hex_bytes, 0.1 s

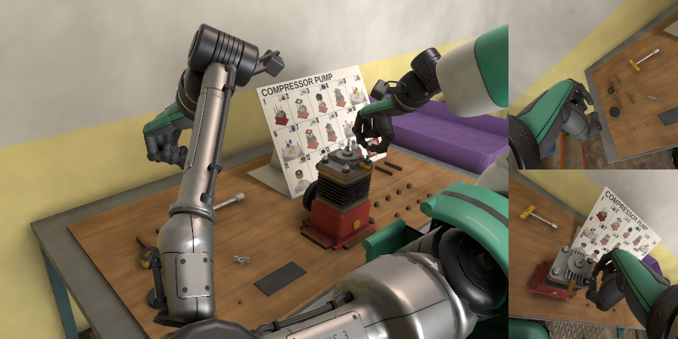R 248 370 810, -1 100 1, -47 -2 88, 2, tips 17 34 106, 18 58 108, 6 44 63, -10 42 56, -22 42 51. L -97 294 553, 0 100 0, 70 0 -72, 7, tips 18 -31 106, 18 -63 107, 6 -43 74, -10 -40 66, -21 -39 59. Base. Camera 578, 0 46 89, 100 -1 0

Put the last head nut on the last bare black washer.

7FE802824800800800FFF800800800800800800800800800800800800800800800800800800800800800ED6800800800800800800800800800800800800800800800800800800
